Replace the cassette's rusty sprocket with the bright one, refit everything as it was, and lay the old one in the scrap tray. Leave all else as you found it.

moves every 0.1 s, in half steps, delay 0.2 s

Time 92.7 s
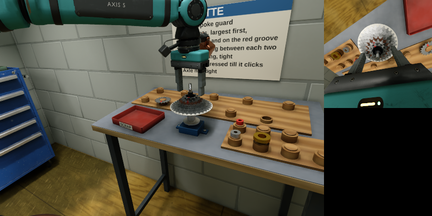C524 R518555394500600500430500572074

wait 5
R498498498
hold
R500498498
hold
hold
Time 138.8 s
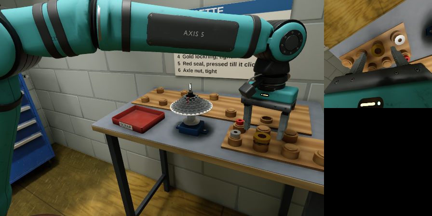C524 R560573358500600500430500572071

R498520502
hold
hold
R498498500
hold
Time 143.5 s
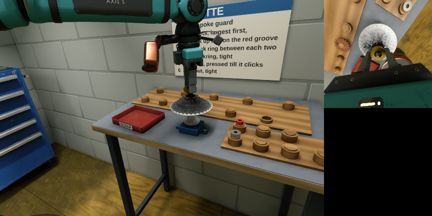C524 R518551393500600500515500401040

hold
R498500500
hold
R498498500
R500498500
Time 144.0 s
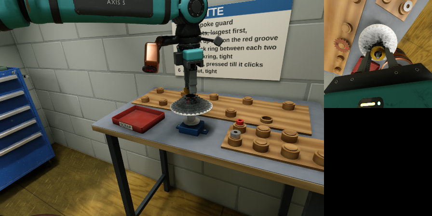C524 R518551393500600500515500401040

R500500500
R498502498
R496504498
R496508498
R498510500
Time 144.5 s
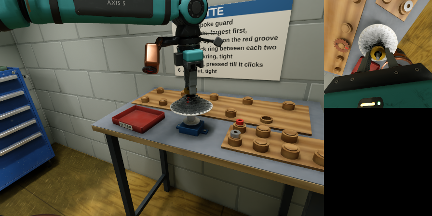C524 R518552393500600500515500401040

R498510500
R498510500
R498508500
R498498500
hold
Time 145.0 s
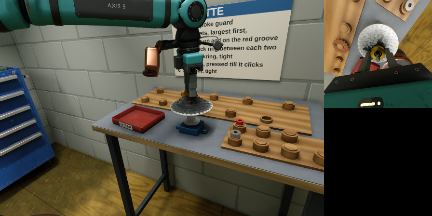C524 R518554393500600500515500401039

hold
R498498498
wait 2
R498498498500528500500
R498498498500558500500
R498498498500594500500
R498498498500614500500
R498498498500626500500
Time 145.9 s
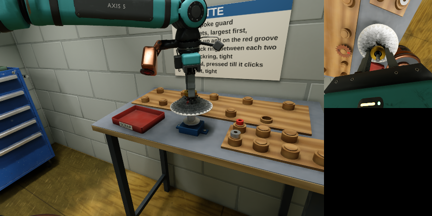C524 R518554393500600500485500401039

R498498498500630500500
R498498498500630500500
R498498498500630500500
R498498498500630500500
R498498498500632500500
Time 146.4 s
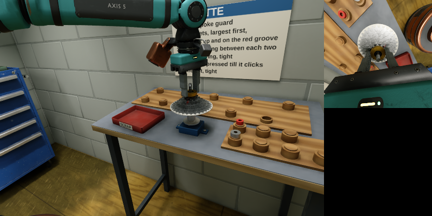C524 R518554393500600500408500460039

R498498498500632500500
R498498498500630500500
R498498498500630500500
R498498498500630500500
R498498498500630500500
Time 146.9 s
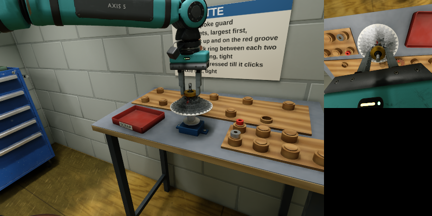C524 R518554393500600500419500558039

R498498498500630500500
R498498498500630500500
R498498498500630500500
R498498498500630500500
R498498498500630500500
